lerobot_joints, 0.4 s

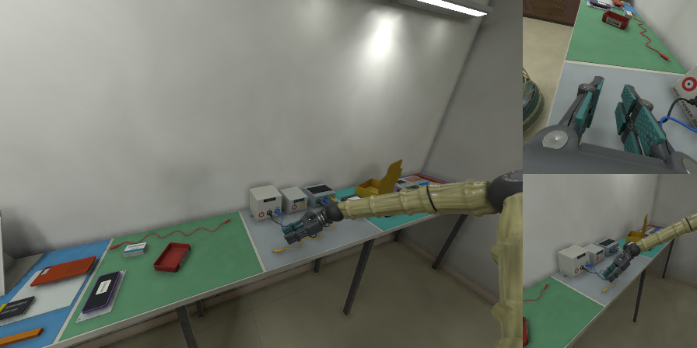R joints 124 56 28 103 4 -43 71, 719 -265 63, 9 86 -51, 99 -11 -1, 31. Torso joints 557. Camera 141 -20 639, 90 -18 -40, -20 -98 0
{"j1.pos": 124.1, "j2.pos": 56.1, "j3.pos": 27.9, "j4.pos": 102.6, "j5.pos": 4.0, "j6.pos": -43.5, "j7.pos": 70.9, "grip.pos": 27, "t1.pos": 557.2}

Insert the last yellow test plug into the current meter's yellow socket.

{"j1.pos": 119.0, "j2.pos": 54.9, "j3.pos": 32.6, "j4.pos": 103.0, "j5.pos": 4.5, "j6.pos": -47.5, "j7.pos": 66.0, "grip.pos": 27, "t1.pos": 555.6}
